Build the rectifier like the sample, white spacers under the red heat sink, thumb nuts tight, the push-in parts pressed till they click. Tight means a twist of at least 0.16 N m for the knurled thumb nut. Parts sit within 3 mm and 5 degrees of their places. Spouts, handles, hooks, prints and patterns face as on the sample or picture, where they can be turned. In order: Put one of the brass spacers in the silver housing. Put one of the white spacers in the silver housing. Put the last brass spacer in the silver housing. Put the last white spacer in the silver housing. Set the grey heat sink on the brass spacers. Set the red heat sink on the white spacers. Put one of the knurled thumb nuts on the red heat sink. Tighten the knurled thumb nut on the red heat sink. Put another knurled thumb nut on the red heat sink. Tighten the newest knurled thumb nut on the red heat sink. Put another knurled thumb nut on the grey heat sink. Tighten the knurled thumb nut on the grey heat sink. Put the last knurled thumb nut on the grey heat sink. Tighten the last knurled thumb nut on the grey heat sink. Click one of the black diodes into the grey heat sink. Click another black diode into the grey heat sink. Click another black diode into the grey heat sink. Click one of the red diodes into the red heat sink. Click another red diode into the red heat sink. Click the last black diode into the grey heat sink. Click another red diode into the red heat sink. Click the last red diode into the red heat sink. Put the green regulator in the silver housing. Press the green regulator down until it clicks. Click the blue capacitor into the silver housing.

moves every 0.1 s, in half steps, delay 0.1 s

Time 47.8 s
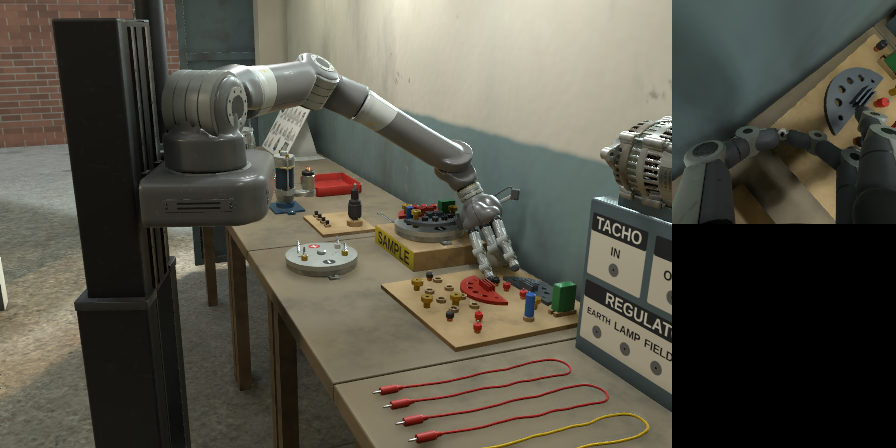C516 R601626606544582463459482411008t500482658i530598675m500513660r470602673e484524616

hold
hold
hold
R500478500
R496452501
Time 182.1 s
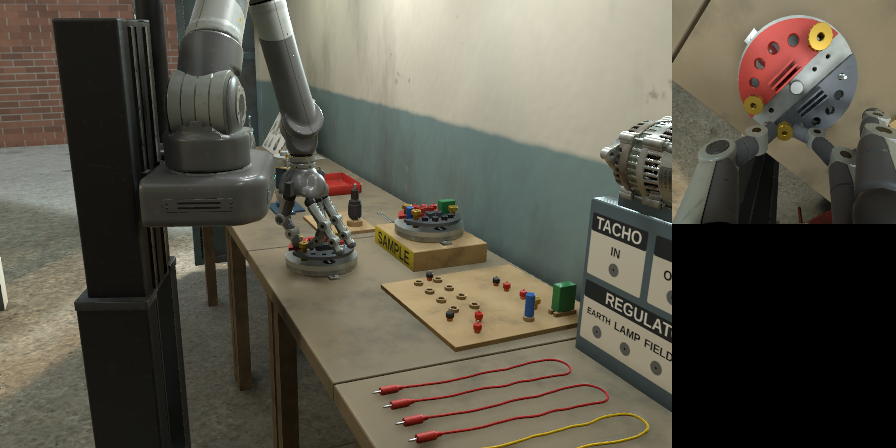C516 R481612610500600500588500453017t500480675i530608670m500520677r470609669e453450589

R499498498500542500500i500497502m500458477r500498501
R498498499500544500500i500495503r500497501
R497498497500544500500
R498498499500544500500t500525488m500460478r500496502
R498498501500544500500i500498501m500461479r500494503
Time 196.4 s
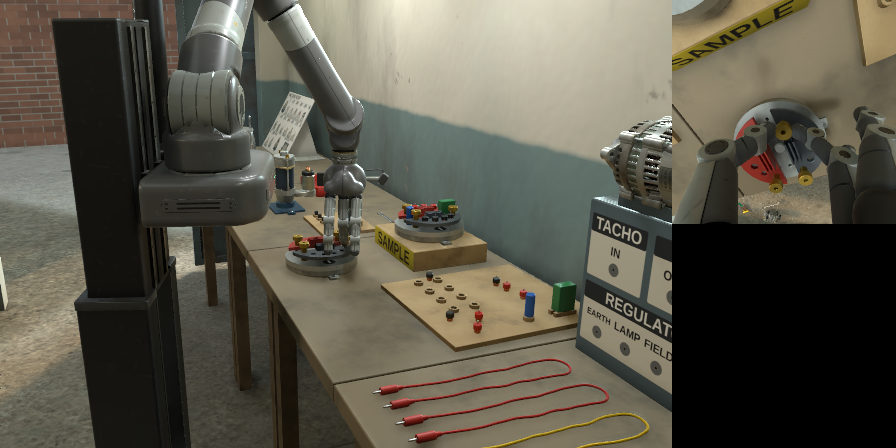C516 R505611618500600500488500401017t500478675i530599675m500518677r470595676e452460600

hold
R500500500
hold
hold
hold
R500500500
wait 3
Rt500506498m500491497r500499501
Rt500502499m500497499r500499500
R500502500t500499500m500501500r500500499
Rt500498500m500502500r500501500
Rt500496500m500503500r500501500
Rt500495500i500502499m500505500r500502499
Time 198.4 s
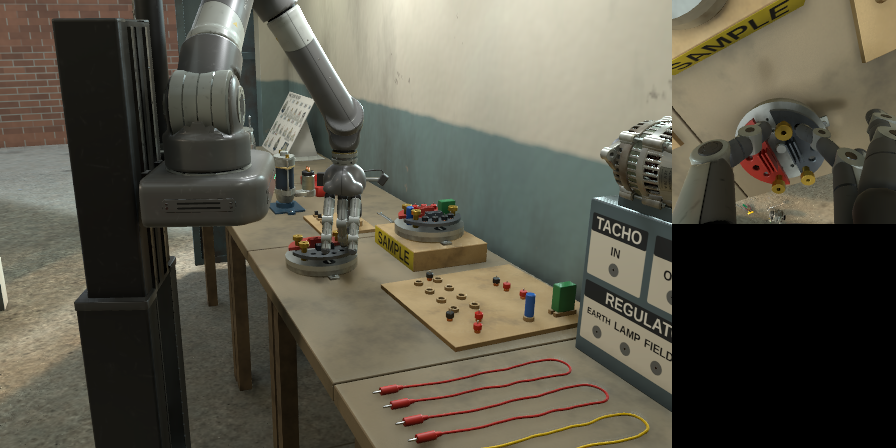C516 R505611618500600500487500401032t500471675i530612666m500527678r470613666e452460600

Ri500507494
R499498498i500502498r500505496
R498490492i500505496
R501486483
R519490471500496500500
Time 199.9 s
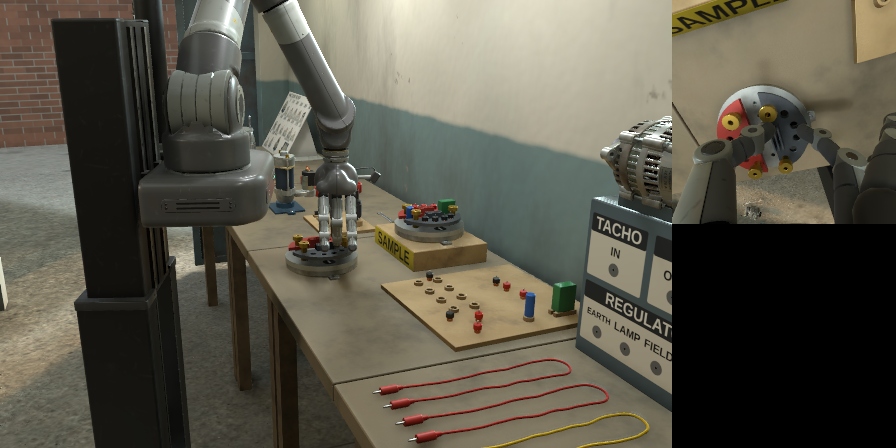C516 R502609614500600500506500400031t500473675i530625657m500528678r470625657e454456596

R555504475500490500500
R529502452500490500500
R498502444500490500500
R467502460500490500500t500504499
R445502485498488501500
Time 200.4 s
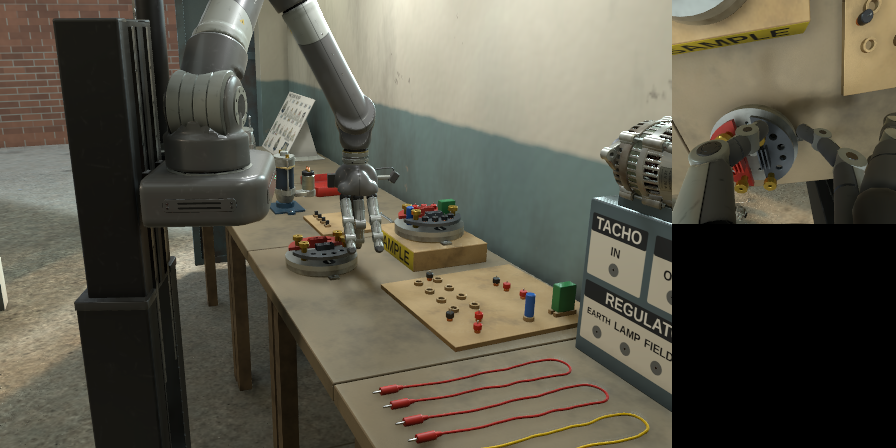C516 R511609608501600500515500401038t500467677i530625657m500528678r470625657e462455593

R448502520498488501500t500501499
R468502545500488500500t500499500
R503500553500488500500t500496501
R534500544500490500500
R556502519500490500500t500494501
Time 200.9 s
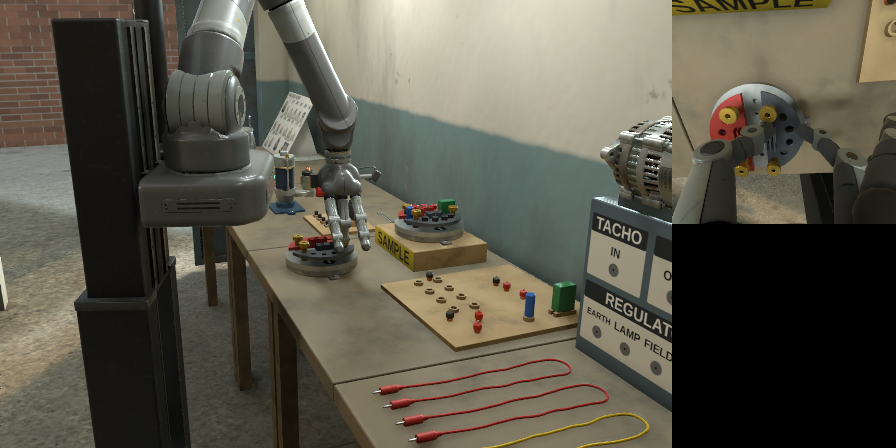C516 R502609612500600500525500403030t500474675i530625657m500528678r470625657e456454594

R559504487500490500500t500496501
R538504459500490500500
R509502447500490500500t500502500
R476500455500490500500
R448502474499488502500t500504500
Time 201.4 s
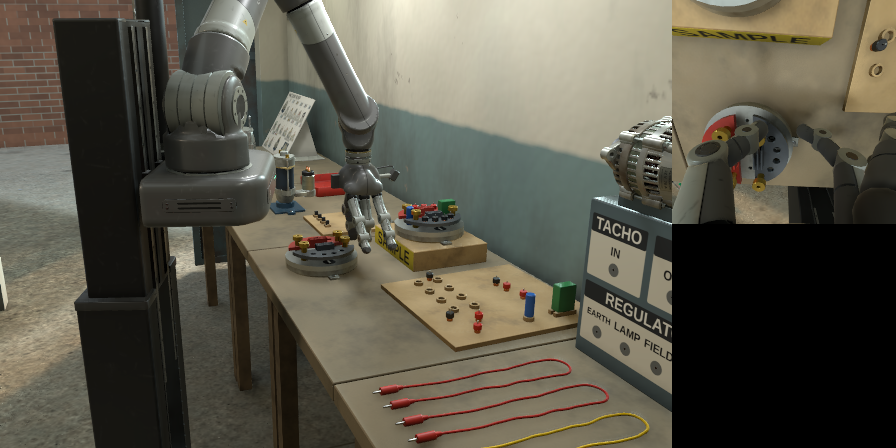C516 R513609609501600500534500406038t500466676i530625657m500528678r470625657e465455592

R442500507498488501500t500501500
R460500539500488500500
R493502554500488500500t500497501
R526500551500488500500t500495501
R548500529500490500500
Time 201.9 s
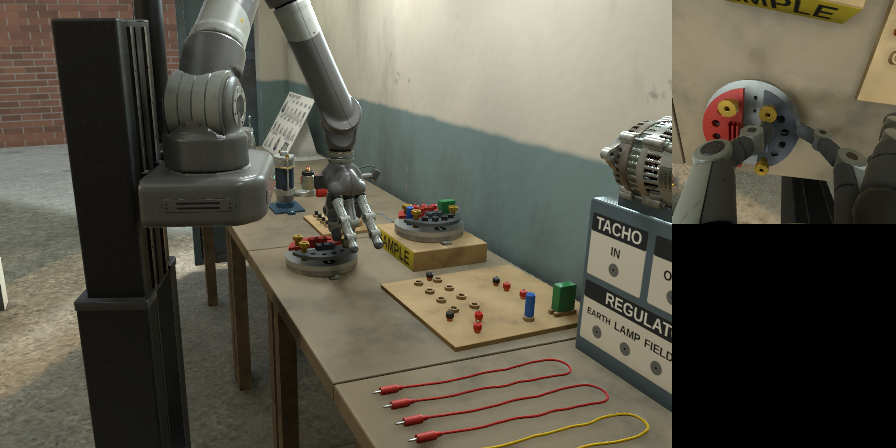C516 R503609613500600500545500411032t500473675i530625657m500528678r470625657e460454593

R558504499500490500500t500497501
R543502468500490500500
R520502448500490500500
R486502452500490500500t500502500
R456502463498488501500t500503499
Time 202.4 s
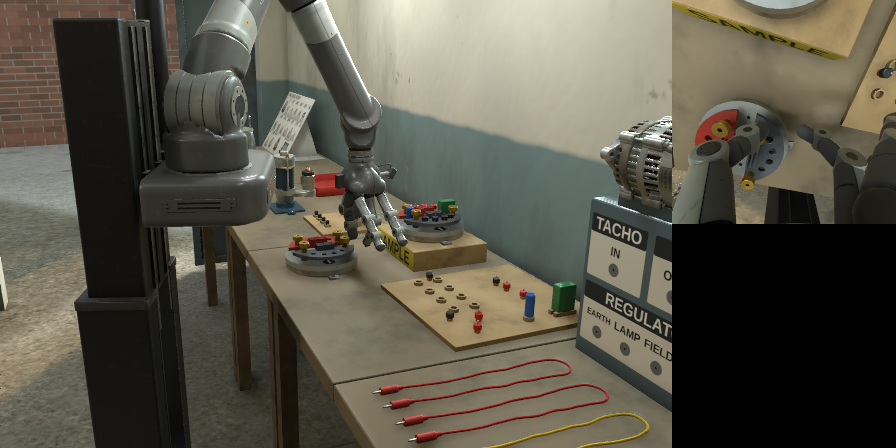C516 R515609611501600500553500415038t500467677i530625657m500528678r470625657e467455591

R443502496498488501500t500501500
R452500529500488500500
R481502549500488500500t500496501
R514502554500488500500
R542500537500490500500t500495501
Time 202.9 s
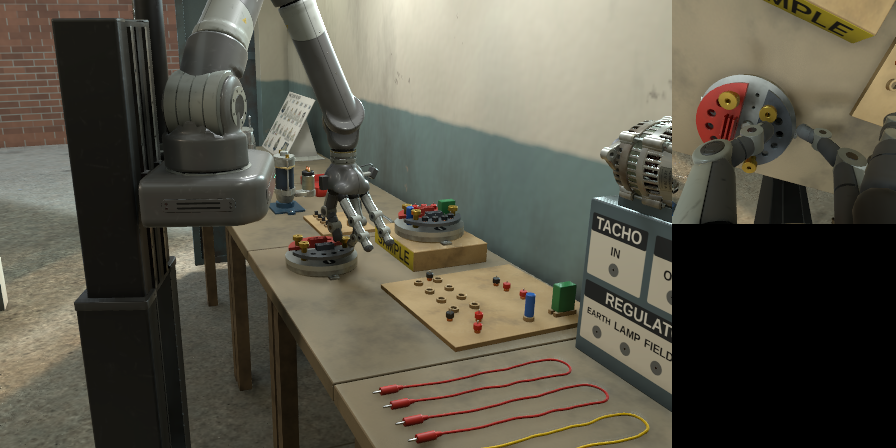C516 R504609612501600500561500421031t500474675i530625657m500528678r470625657e463453591

R557502510498490501500e524518512
R549502477500490500500t500498501e530506497
R529500456500490500500
R494500452500490500500t500501500
R463502459500490500500t500502499
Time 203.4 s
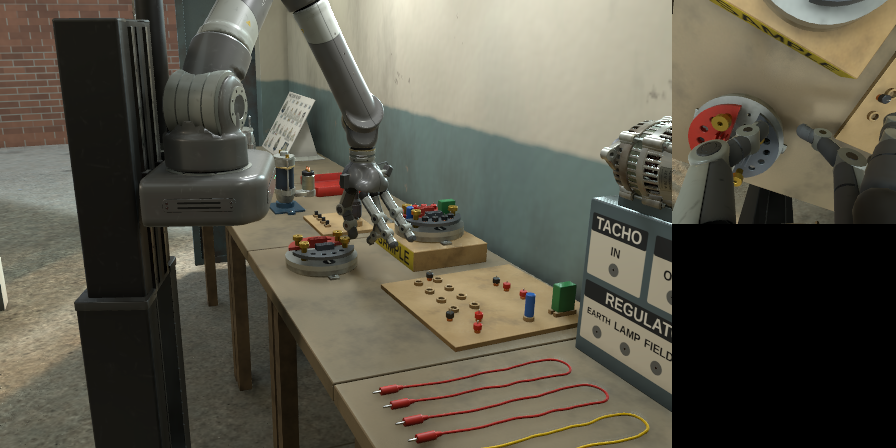C516 R516609613501600500569500427037t500467677i530625657m500528678r470625657e469455591

R445502485498488501500t500501500
R452500521498488501500
R473502543498488501500
R500502554500488500500t500491503
R533500548502490499500t500490502
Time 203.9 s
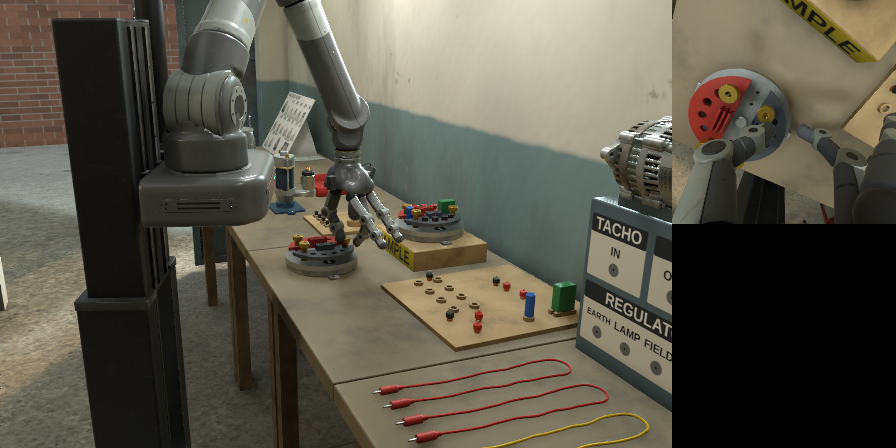C516 R506609611500600499576499435027t500477674i530625657m500528678r470625657e465453590

R554500534502490499500t500490503
R550506493500490500500t500493501
R537502464502490499500t500497501
R505500453502490499500
R472504450498490501500t500505499
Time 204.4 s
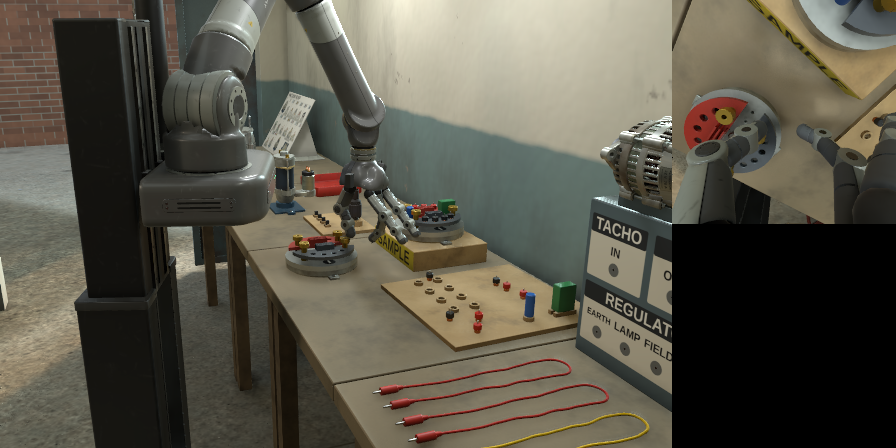C516 R517609615500600501583501444045t500459678i530625657m500528678r470625657e472454589

R499498496500500500500t500510498
R499498498t500512498
Rt500511498
Rt500505499
Rt500501500
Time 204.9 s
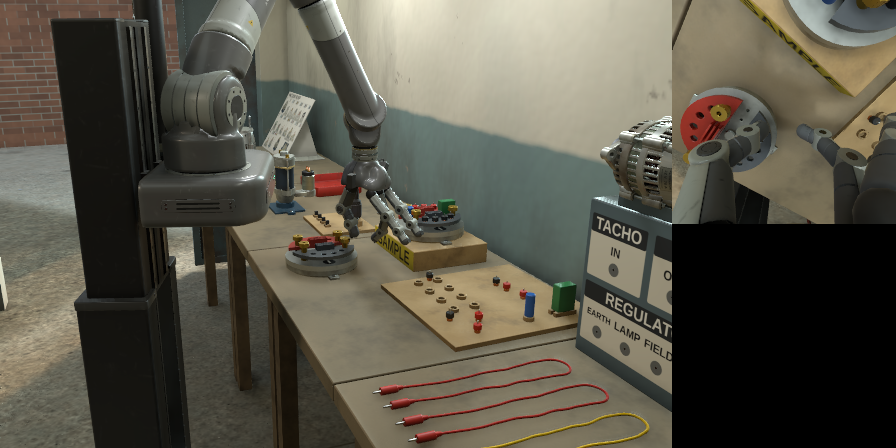C516 R517608614501600503582501442035t500469676i530625657m500528678r470625657e472454589

R500500500
R502500506498500501500
R506500519494500502500
R492500528
R472500531
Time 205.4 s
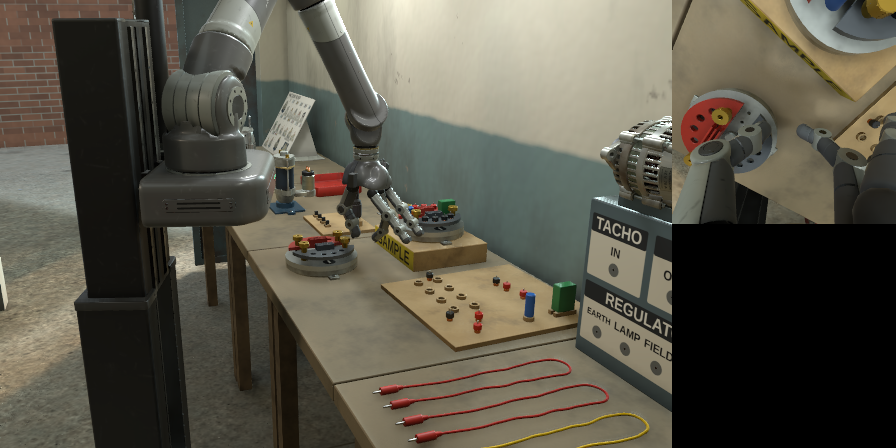C516 R517608616500600500582500443034t500470676i530625657m500528678r470625657e471456591

R458500519
R451500504
R458500492
R470498482t500502500m500499500
R483508484t500505499i500499501m500493499r500499501
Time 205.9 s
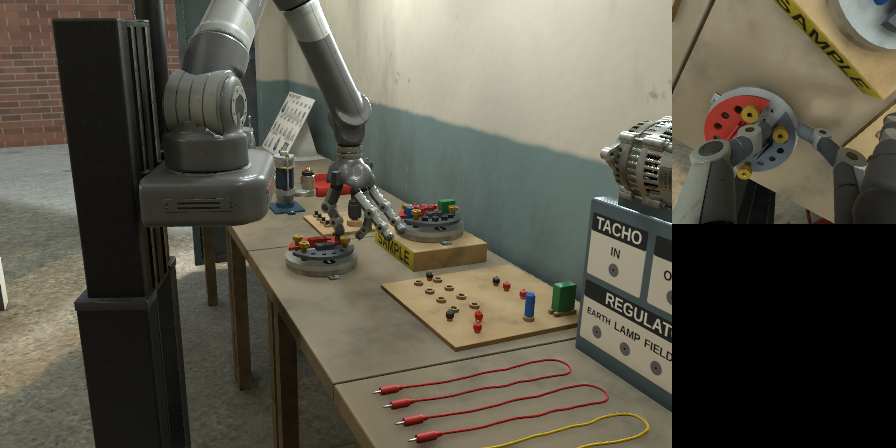C516 R507608620500600500582499443034t500470676i530625657m500528678r470625657e464455592

R494522493t500501500i500499500m500499500r500499500
R498522499t500507498i500499501m500491497r500498501
R500510500t500501500i500501499m500501500r500501499
Rm500501501
Rt500498501
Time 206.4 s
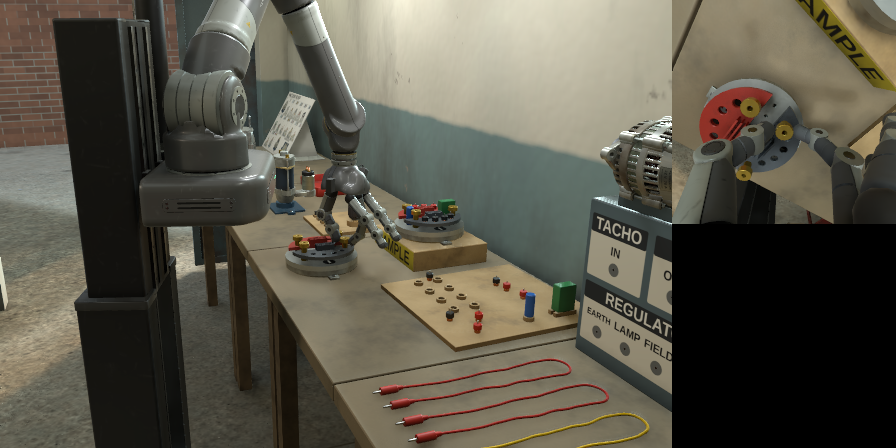C516 R505612618500600500583500444024t500475675i530624657m500522676r470623658e465456593

Rt500504501m500497501
hold
Rt500505500m500495500
Rt500503499m500496499r500499501
Rt500515494i500495504m500477490r500495505
Rt500525488i500493506m500462480r500493506
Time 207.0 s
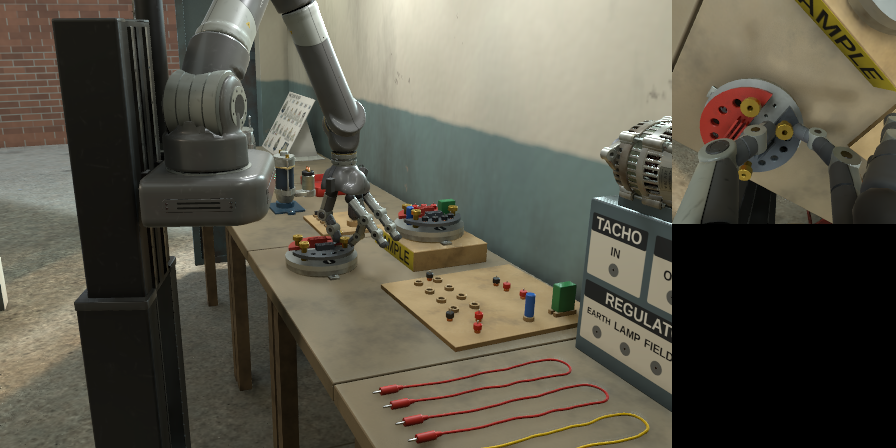C516 R505612618500600500583500444020t500478676i530625657m500521678r470625657e465456593

Rt500526487i500493506m500460478r500493506
Rt500526488i500492506m500462480r500492506
Ri500492506r500492506
Ri500492506r500492506
Ri500492505r500492505
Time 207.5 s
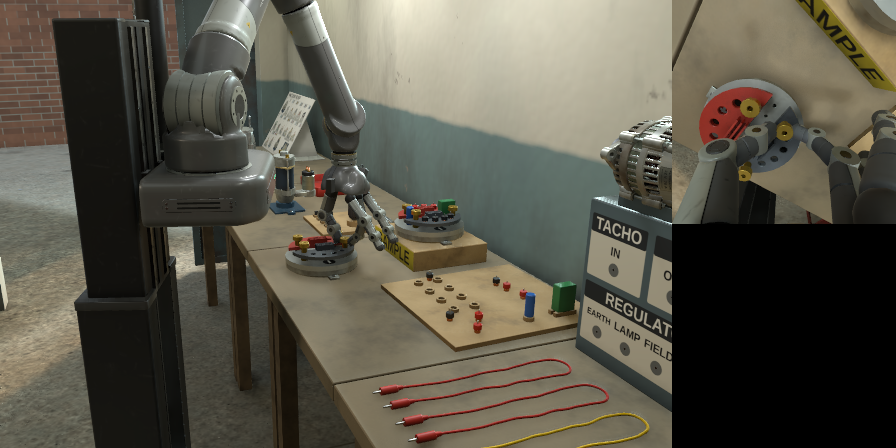C516 R505612618500600500583500444016t500480675i530614665m500519677r470615665e465456593

Rt500525489i500492505r500492505
Ri500492505r500492505
R500496500i500492505r500492505
Rt500524489i500493504
Ri500496502m500463481
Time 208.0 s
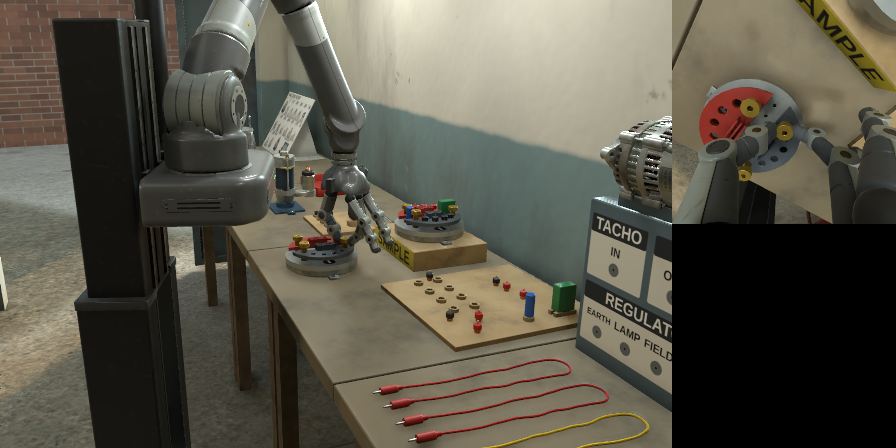C516 R505612618500600500583500444016t500480675i530603673m500519677r470603673e465456593

Rr500499500
Ri500498501
R499496498
R499496498500522500500m500464481r500497501
R500496500500550500500
R499496498500564500500
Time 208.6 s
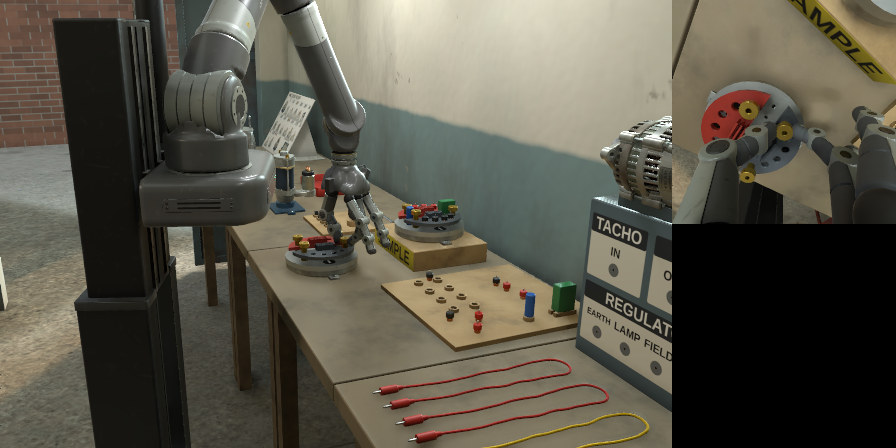C516 R505612618500600500575500434017t500480675i530597676m500519677r470598675e464456594

R499496498500568500500i500499500m500463481r500497501
R499496498501568502500
R495496497501566502500
R495496497500546500500t500522490i500498500
R496498499500520500500m500465482
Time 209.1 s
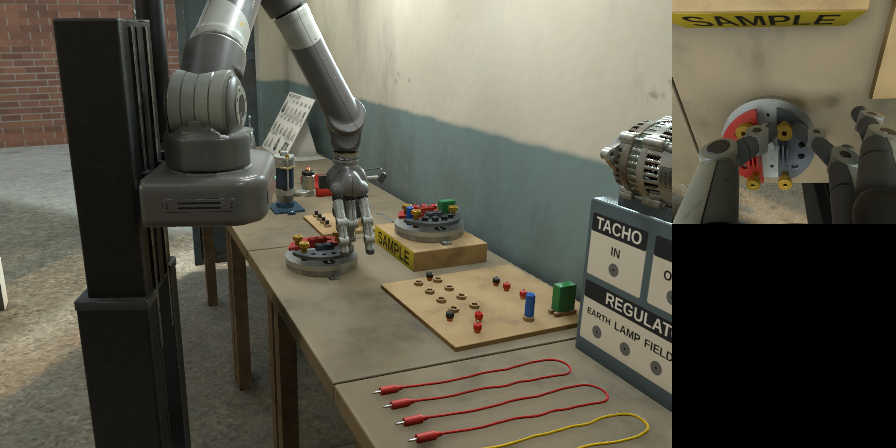C516 R505612618499600500523500403015t500480675i530596676m500519677r470594676e458458598

R498498499500504500500
hold
R498498499500500500500t500521490m500466483
R498498499500518500500
R498498499500540500500
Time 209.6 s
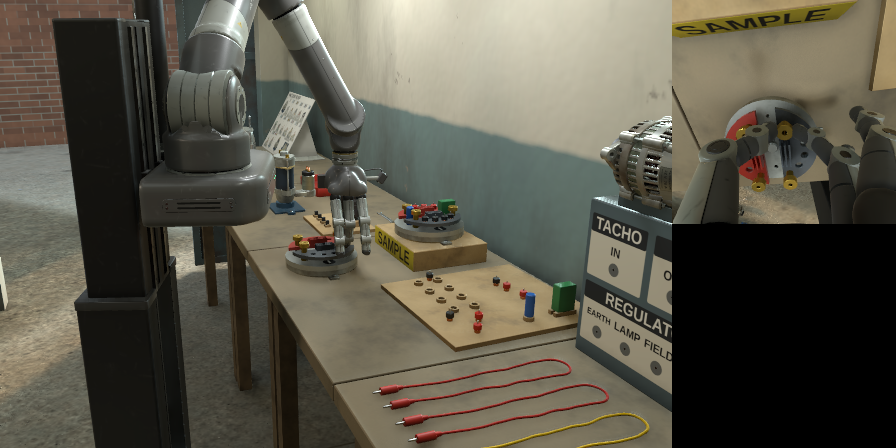C516 R505612618500600500516500401016t500480675i530594676m500519677r470594676e456459598

R498498499500554500500
R500498500502558499500t500522490
R500498500502556499500m500465482
R498498501500556500500
R500498500500540500500
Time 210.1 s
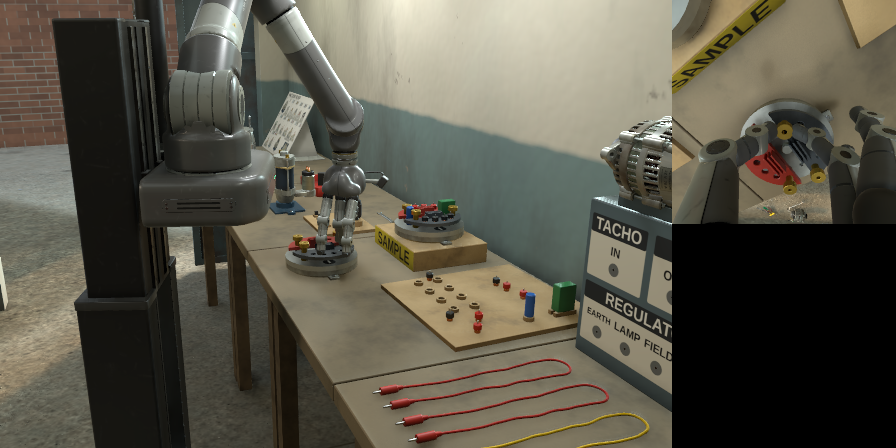C516 R505612618500600500466500406016t500480675i530594676m500519677r470594676e451462601

R498498501500518500500
hold
R498498501t500524489m500464481
Rt500522491m500467484
Rt500510496m500484494
Rt500499500m500500501
Rt500498500m500501500
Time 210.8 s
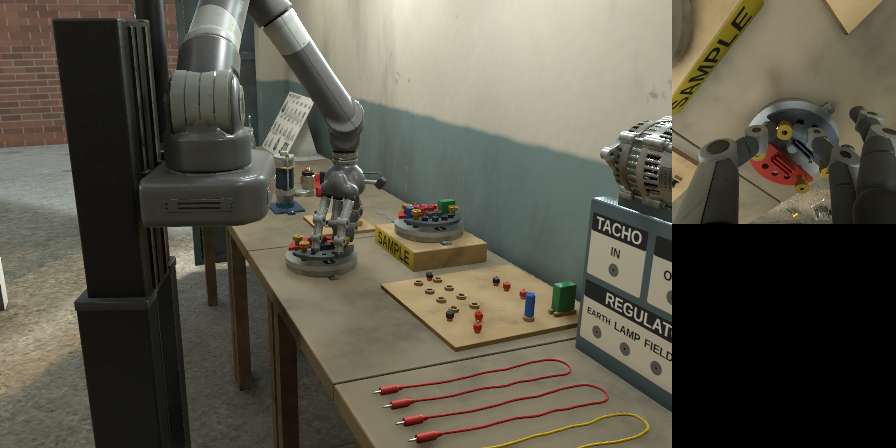C516 R505612618500600500455500411018t500479675i530594676m500520678r470594676e448463603

R498498501t500497500m500502500
Rt500497500m500503499
Rt500494500i500511495m500505499r500511494
Ri500517491m500505500r500520489
Ri500521488r500520489
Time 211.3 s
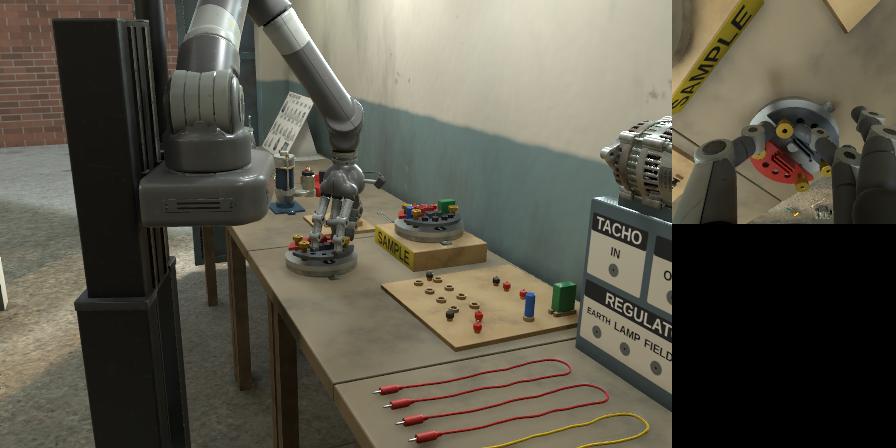C516 R505611618500600500454500411028t500474676i530599674m500525677r470599674e448463603

Ri500519487r500515490
Rt500499500r500512491
Rt500499500i500509493r500509493
R500498500500498500500r500506495
R500498500500472500500r500502498
